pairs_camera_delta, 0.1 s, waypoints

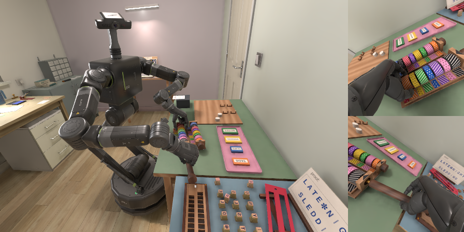R 63 197 681, 5 77 63, 100 -9 3, 10, tips 15 30 124, 15 64 125, 7 45 63, -10 43 56, -22 41 51. L 44 73 950, 7 96 27, -100 8 -3, 25, tips 15 -19 124, 15 -74 126, 6 -43 74, -10 -40 65, -22 -40 59. Base. Camera 547, -6 -88 -46

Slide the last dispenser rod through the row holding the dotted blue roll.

R: position x=-1 y=-4 z=+13 rotation rx=+0.7 ry=-0.1 rz=+0.2 grip=-10 thumb thumb_x=+1 thumb_y=+11 thumb_z=-3 index index_x=+2 index_y=-11 index_z=-3 middle middle_x=+0 middle_y=+0 middle_z=+0 ring ring_x=+0 ring_y=+0 ring_z=+0 little little_x=+1 little_y=+0 little_z=+1 | L: position x=+0 y=+0 z=+0 grip=-15 thumb thumb_x=+0 thumb_y=-10 thumb_z=-2 index index_x=+1 index_y=+11 index_z=-2 middle middle_x=+0 middle_y=+0 middle_z=-3 ring ring_x=+0 ring_y=+0 ring_z=-3 little little_x=+1 little_y=+0 little_z=-3 | base forward=+0 left=+0 turn_left=+0.0
